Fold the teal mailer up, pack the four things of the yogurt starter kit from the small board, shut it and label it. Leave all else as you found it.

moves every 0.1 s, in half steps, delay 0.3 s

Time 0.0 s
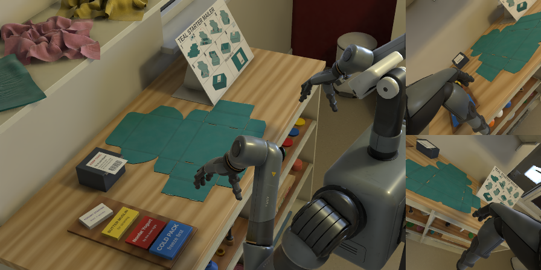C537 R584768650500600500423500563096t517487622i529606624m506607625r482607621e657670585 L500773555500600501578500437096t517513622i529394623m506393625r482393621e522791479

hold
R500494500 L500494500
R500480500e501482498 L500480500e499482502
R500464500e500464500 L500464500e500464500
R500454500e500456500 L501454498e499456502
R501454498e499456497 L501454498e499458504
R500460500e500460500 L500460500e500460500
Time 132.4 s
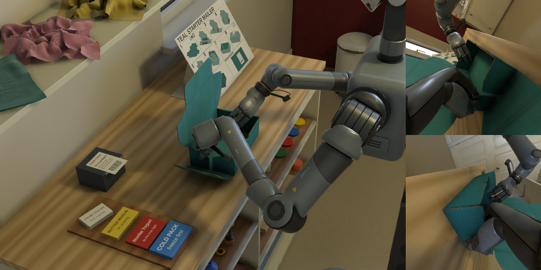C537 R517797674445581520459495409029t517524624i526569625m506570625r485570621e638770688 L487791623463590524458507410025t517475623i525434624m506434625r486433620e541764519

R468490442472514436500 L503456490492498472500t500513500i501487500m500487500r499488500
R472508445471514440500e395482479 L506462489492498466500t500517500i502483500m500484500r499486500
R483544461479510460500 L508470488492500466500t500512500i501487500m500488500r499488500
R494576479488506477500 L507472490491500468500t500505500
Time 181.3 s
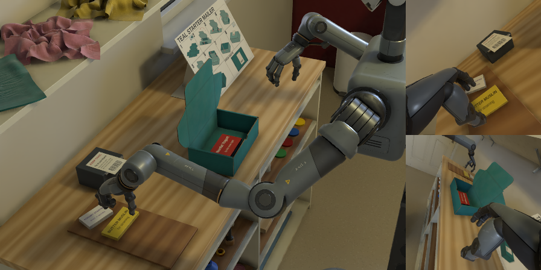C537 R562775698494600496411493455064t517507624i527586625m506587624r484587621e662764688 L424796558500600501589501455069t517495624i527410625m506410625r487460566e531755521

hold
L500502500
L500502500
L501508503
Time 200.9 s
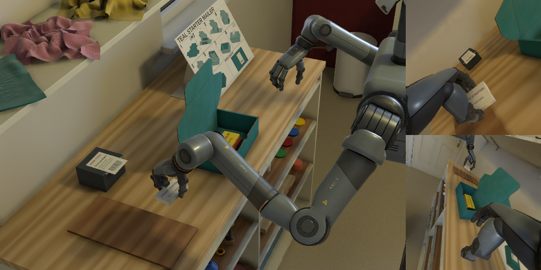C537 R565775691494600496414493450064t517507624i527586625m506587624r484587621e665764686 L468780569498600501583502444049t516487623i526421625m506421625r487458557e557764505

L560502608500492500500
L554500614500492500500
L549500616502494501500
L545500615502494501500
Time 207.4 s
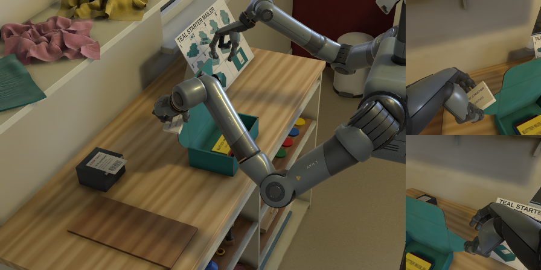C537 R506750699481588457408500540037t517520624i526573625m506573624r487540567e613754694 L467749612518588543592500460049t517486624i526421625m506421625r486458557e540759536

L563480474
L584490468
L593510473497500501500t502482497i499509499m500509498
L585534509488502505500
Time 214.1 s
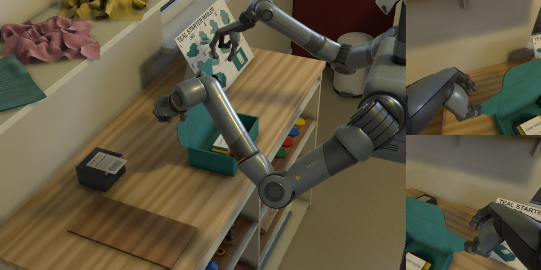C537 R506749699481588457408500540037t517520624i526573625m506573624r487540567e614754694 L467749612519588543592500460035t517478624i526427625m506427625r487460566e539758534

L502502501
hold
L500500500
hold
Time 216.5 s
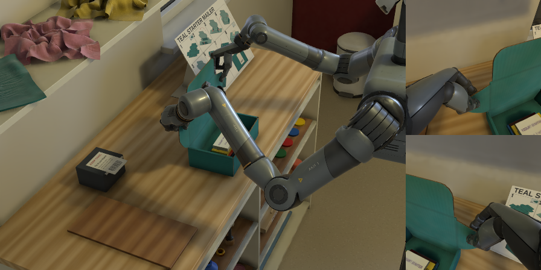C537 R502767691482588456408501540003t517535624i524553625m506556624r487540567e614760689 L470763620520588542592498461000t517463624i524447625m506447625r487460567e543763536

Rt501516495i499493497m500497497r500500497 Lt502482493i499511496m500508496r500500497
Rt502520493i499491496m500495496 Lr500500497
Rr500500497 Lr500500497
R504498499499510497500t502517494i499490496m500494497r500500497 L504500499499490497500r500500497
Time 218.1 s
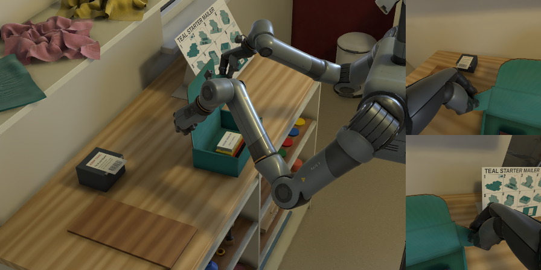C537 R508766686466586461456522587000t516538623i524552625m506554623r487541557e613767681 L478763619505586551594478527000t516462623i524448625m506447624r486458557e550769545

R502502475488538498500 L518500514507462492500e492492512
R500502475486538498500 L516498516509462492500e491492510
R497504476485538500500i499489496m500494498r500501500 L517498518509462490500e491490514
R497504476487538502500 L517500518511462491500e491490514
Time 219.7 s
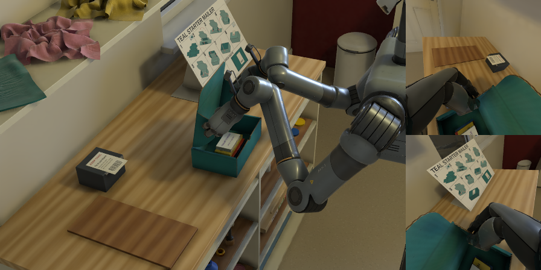C537 R517770674422561488512534593002t517536623i524553625m506555624r486543557e624780665 L493768621456562564560467573002t517463623i524445626m506445625r486457556e562777542

R516546484512492527500 L525540500514508528500
R513548485511492525500 L523542501512508527500
R511550487510492522500 L520544502511510525500t503482494m500512494e543506451
R508550488507492517500 L516542503509510518500e550510470
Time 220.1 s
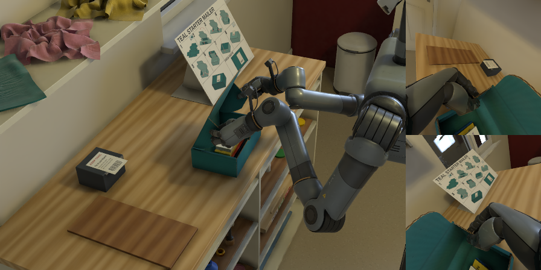C537 R522775672412546492504525597001t517536623i524553625m506555624r486543557e643782664 L498773619446547569567475570002t517463623i524445626m506444626r486457556e572781528

R506546489505492512500 L513538504506508513500e551510485
R505542491504494508500 L511534506503508509500e541506490
R501538492505494504500e520500483 L508530507502508507500e530504491
R498532493504494501500e516504478 L504524508501506504500e522504497
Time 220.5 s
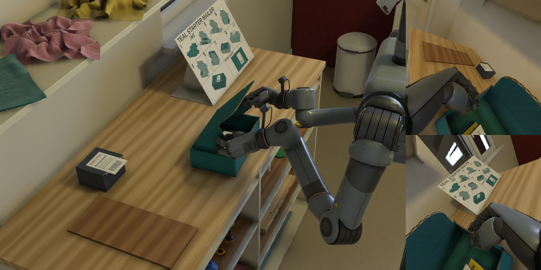C537 R525782671406533493499517599001t516536623i524553625m506555624r486543557e655782662 L501780617440534573572483567002t516463623i524445626m506444626r486457556e582783521

R496526494500494500500e509504480 L501518509501506503500e519504500
Re504502489
L501506509
hold
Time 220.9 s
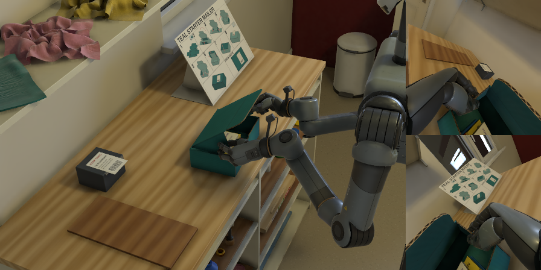C537 R526787670404529493497513599001t516536623i524554626m506555624r486543557e658782658 L502785616439529574574486566002t515464623i524445626m506445626r486457556e588784521

Ri499486494
Lt506481493
Rt503513496i499490496m500494497 Lt505486496i499511496m500509496
Rt501505499i500496499m500498499 Lt501495499i500504499m500503499
Rt500499500i500501500m500501500 Lt500501500i500499500m500499500
Rt500499500i500501500m500501500 L499504508t500501500i500499500m500499500
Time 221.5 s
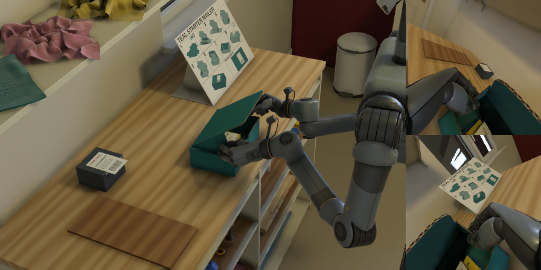C537 R526787670404529493497513599002t516536623i524554626m506555624r486543557e659782657 L502785617439529574574486566003t516464624i524445626m506445626r486457556e588784521

R496508499t500498500i500501500m500502500 Lt500502499i500499499m500498499
Rt500498500i500501500m500503500 Li500499499m500498499
Rt500494500i501505499m500507500r500499501 Lt500505500i501495499m500493499r500501502
Rt500492500i501511498m500509500r500499505 Lt501509500i501487499m500490499r500501505
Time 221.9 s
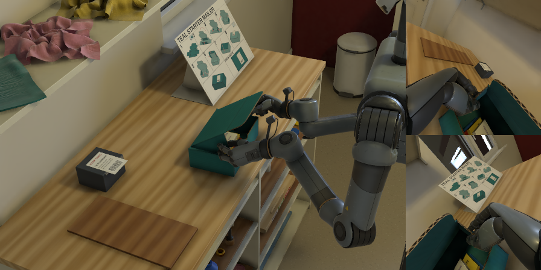C537 R526788670405530492496514599006t517534623i524557626m506556625r486543557e659782657 L502785617440530575574486565007t515466624i524442626m506443626r486457556e588784520

Rt500494500i501512497r500497507 Lt501506501i501490498m500493500r500501505
Rt500498500i501508498r500498507 Lt501502500r500501505
Ri500501500r500499505 Li500501500r500501505
R508498496i500497501e507502490 L508498496i500503501r500501504
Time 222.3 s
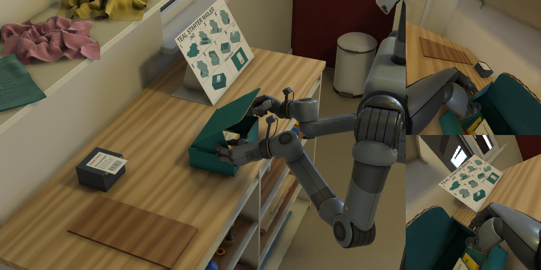C537 R525788669405530491496514599023t516527623i525567624m506565625r487541561e659782657 L502785618441530575575486565025t516473623i526431625m506433625r487458561e588784520

R517496493e517502478 L515494492i500504500m500500499
R530490486e530500466 L530490486
R542486482 L542486482
R553484479 L552484477i500501500r500500501
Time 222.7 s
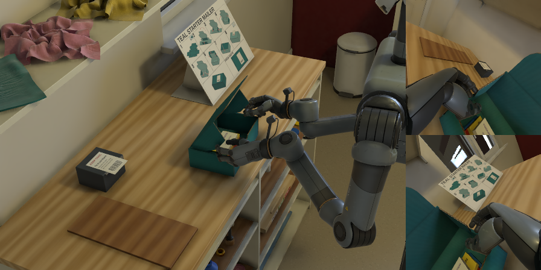C537 R528788668405530491495514599023t517527623i525567624m506566625r487540566e660782655 L505784617441530575575486564023t517473623i525433625m506433625r487459566e589784519

R553482479503500499500t500497500i500503500m500504500 L552482475496502501500t500504500i500496500m500497500
R537474491518498489500t500491500i501509500m500509500 L523476467470506501500t500510500i501491500m500491500e501490471
R518466502532494479500t500491500i501509500m500509500 L489472461443512501500t500511500i501489500m500489500e464488476
R508462509540492473500 L471472459429518500500t500508500e443486480
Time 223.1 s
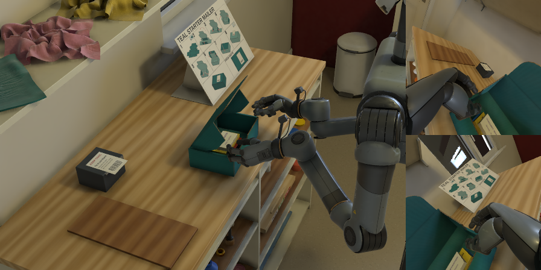C537 R539784664406532492496512599027t516525623i525569624m506569625r487540566e670780650 L515781611442533574576489564027t517475623i525431624m506431624r487459567e596783514

R507462511543492472500 L467470458424518501500e433484485
R511458510543492472500 L470468457422520500500e424480488
R514456509543492470500 L469468459422524500500t500502500i500498500m500499500e420472487
R512456508545492470500 L459474464423534503500t500507500i501493500m500494500e417460477
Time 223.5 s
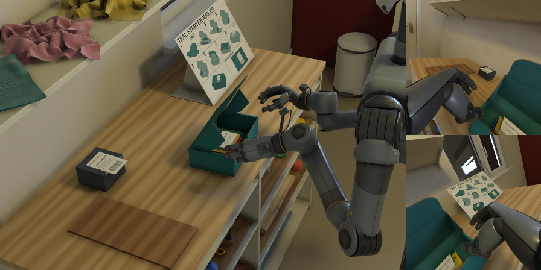C537 R541777666413550498490487599042t516518623i526576624m506576625r487540566e670778657 L511776603449564557583517554046t517484623i526422624m506422624r487459567e586779509

R510458509547492471500 L444480472429544500500e416446467
R508458507548490469500 L425490484438558497500e424430457
R509454505546490467500 L412496499452570493500i500499500e430418450
R506452502546488467500 L405504509464578486500
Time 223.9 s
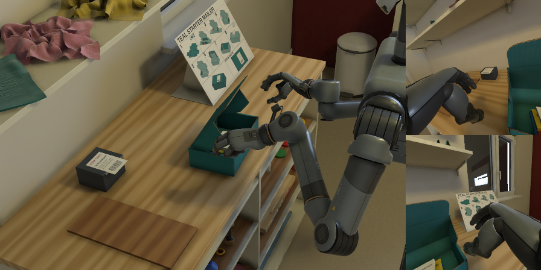C537 R545767669428568515476455586042t516518623i526576624m506576625r487540566e666777666 L500771594461589522592538507058t516490623i527416624m506416624r487459567e568771504

R499450497546484469500 L402508517474582483500
R485446487541480471500e441486546 L406510524480582485500
R474444477533476475500e426488541 L414512533483582486500t500501500i500498500m500498500
R464448467519474481500e420492527 L430518553488584492500t500507500i501493500m500492500
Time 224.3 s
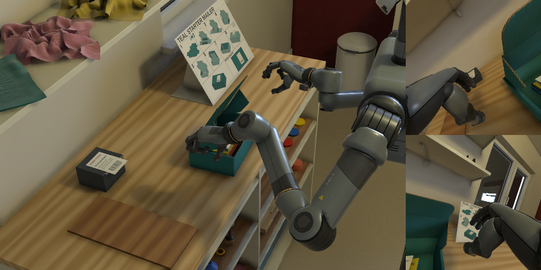C537 R546758670441575532457438566042t516518623i526576624m506576625r487540566e658774676 L483771595478597514584526452059t516491623i527415624m506416624r487459567e551752496

R456452461507474485500 L449526574494586498500t500510500i501490500m500490500e434472588
R451456457501474490500 L469534591497586501500e444498614
R451460455499476491500 L484538602501584504500
R455466452498478493500 L498540604503576505500
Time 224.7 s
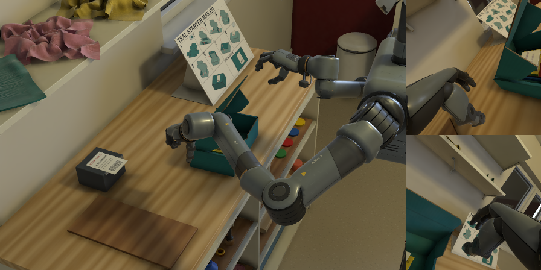C537 R537745662447578532435438543042t516518623i526576624m506576625r487540566e641772682 L467776609493599513531515406075t516499623i528407625m506407624r487459567e535738508

R457474450499482496500 L507542601503564505500
R461486445499488496500 L522546595501546504500
R465494440499494497500 L533548588501526504500
R467500439 L540552578501512504500
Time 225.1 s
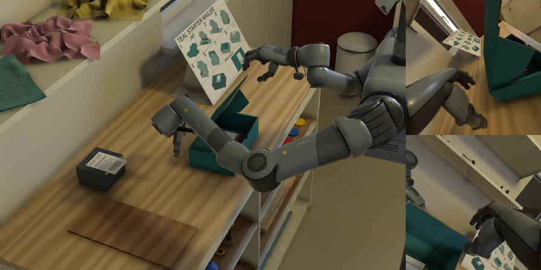C537 R528739652447581525426441534042t516518623i526576624m506576625r487540566e622771681 L467784629498598517482517403080t516502623i528405625m506406624r487459567e527738539

R471504440499498502500 L542550570
R481504460e473494485 L529534547
hold
R500500500
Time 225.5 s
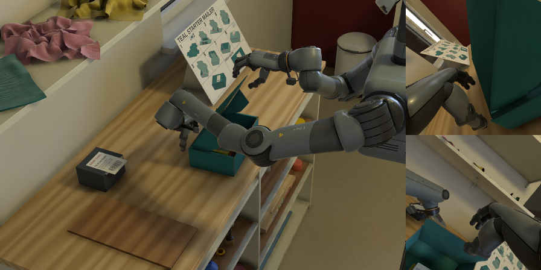C537 R520739638447582523425442532042t516518623i526576624m506576625r487540566e610770674 L476796649498598518469516406080t516502623i528405624m506406624r487459567e530739558

hold
hold
hold
hold
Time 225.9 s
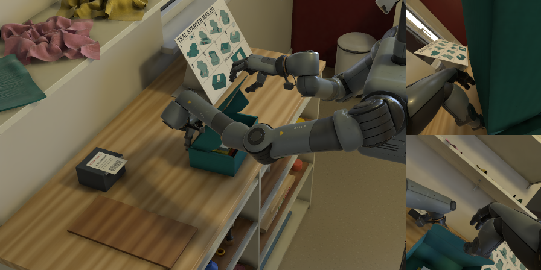C537 R520739637447582522425442532042t516518623i526576624m506576625r487540566e609770674 L477796650498598518470516406080t516502623i528405624m506406624r487459567e531740559

hold
L501498498
hold
hold
hold
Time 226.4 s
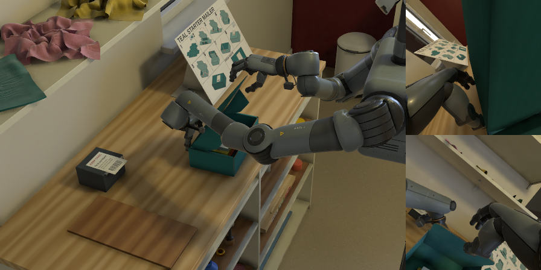C537 R520739637447582522425442532042t516518623i526576624m506576625r487540566e609770674 L477796650498598518470516406080t516502623i528405624m506406624r487459567e531740559

R505504497501500503500 L499500502
R512510495503500505500 L499500504
R514512496504500508500 L499500504
R509512497504500508500t500503500i500498500m500497500 L497498503
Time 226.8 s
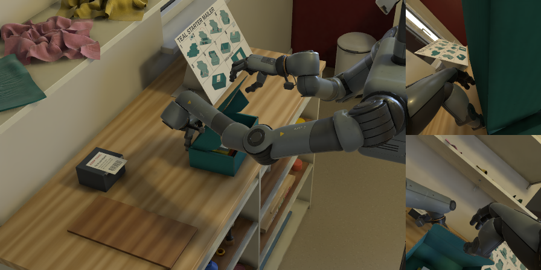C537 R520739637446581522425442532042t516518623i526576624m506576625r487540566e609770674 L476796650498598518470516406080t516502623i528405624m506406624r487459567e531740559

R497520503t501505500i500499500m500498500
R482530509499500502500t501513498i500494500m500494499r500500498
R475534511t500503500i500496500m500496500r500500501 L500502500
R475534511t500502500i500496500m500495500r500500501
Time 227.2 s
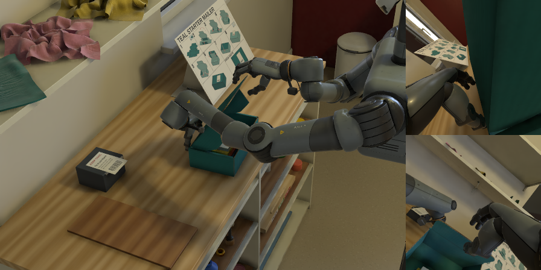C537 R522742636442578525428437530040t517519623i526576624m506575625r487540566e614771675 L476796650498598518470516406080t516502623i528405624m506406624r487459567e531739561

R479528508t500500501i500496500m500496500
R483522507t500502500m500495500
R492512504t500503500i500496500m500495500
Rt500503500i500496500m500496500
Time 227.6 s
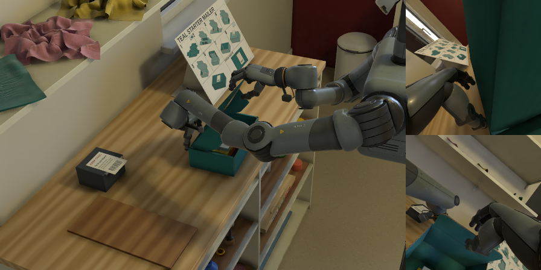C537 R516750639442578524428437531027t517525623i526570624m506569624r487540567e617772676 L476796650498598518470516406080t516502623i528405624m506406624r487459567e531739561

Rt500503500i500496500m500495500
Rt500503500i500496500m500495500
R500500500t500503500i500496500m500495500
Rt500503500i500496500m500495500
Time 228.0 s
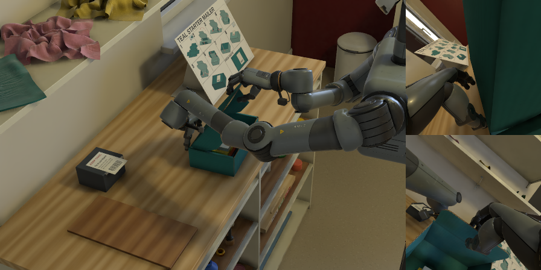C537 R515752639442578524428437531020t517528623i525565624m506564624r487540567e617772677 L476796650498598518470516406080t516502623i528405624m506406624r487459567e531739561

Rt500504500i500496500m500495500
Rt500504500i500496500m500501500
Rt500504500i500496500m500502500
Rt500504500i500495500
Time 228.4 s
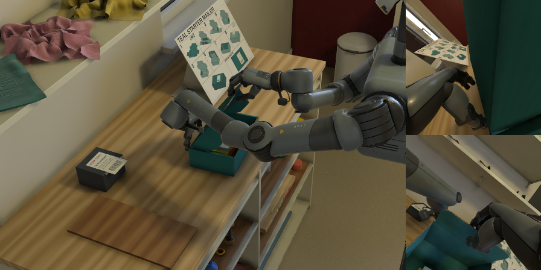C537 R515752639442578524429437531011t517532623i525561624m506558625r487540567e617772677 L476796650498598518470516406080t516502623i528405624m506406624r487459567e531739561

Rt500504500i500495500
Rt500504500i500501500
Rt500504500i500501500
Rt500508497i499494498m500495498
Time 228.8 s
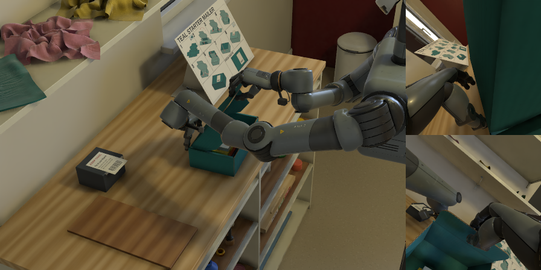C537 R515752639442578524429437531004t517537623i524556625m506559625r487540567e617772677 L476796650498598518470516406080t516502623i528405624m506406624r487459567e531739561

Rt502521490i499484494m500488494r500500497
Rt505533481i498477489m500483490
Rt506535479i498477488m500483490r500500497
R503500499i498477489r500500497
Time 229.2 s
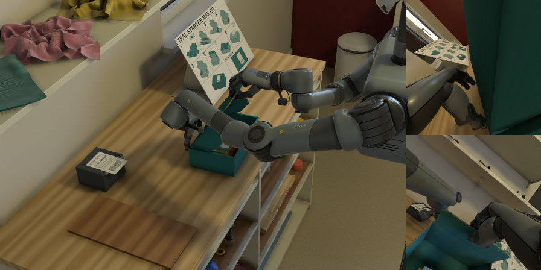C537 R515752639442578524428437531000t517541623i524556625m506557624r487540567e617772677 L476796650498598518470516406080t516502623i528405624m506406624r487459567e531739561

R509506497505500510500m500484492r500500497e513498511
R517516493510502520500r500500497e532500517
R524526491516502537500m500484491r500500497e551502518
R524534491521500551500e558500523
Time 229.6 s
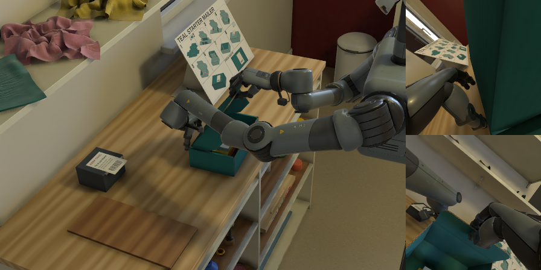C537 R515752639441577525429436530000t516542622i524555625m506555623r487540562e619772678 L476796650498598518470516406080t516502623i528405624m506406624r487459567e531739561

R521540492525500554500t507533480i498477488r500501498e543494522 L506500502
R516544495523500554500e522490517 L510502503
R510546495521498547500e503492511 L511506504
R505542497517498539500t507532481i498476488m500483490r500501499 L513506504
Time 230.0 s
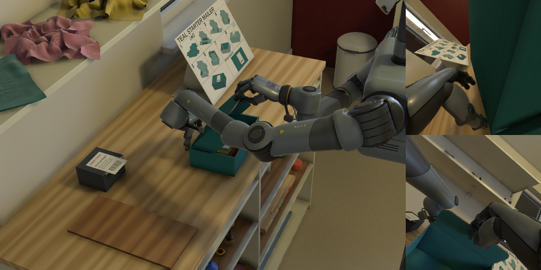C537 R520757637419546536458411519000t517543622i524555625m506556624r487541559e629772682 L477796650498598518470516406080t516502623i528405624m506406624r487459567e531739561

R501538498512500529500 L514504502
R496536501509500518500 L516504503t503499500
R491538503505500510500t506532481i498477489r500501499 Lt505499501
R487540506503500503500 Lt506498501
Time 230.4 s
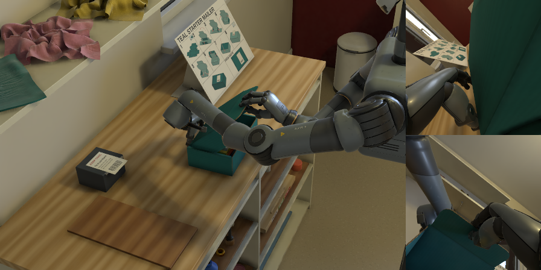C537 R523762636409517539485401507000t517544621i524556625m506556624r487542557e629771683 L478797651497598518470516406080t514502623i528406625m506406624r487459567e531741558

R482540509 Lt507498501i500499500
R482536509 Lt508498501
R485534508 L511504506500502500500t509498501
R489534507497500495500t505528486i499483493m500487494 Lt509497501
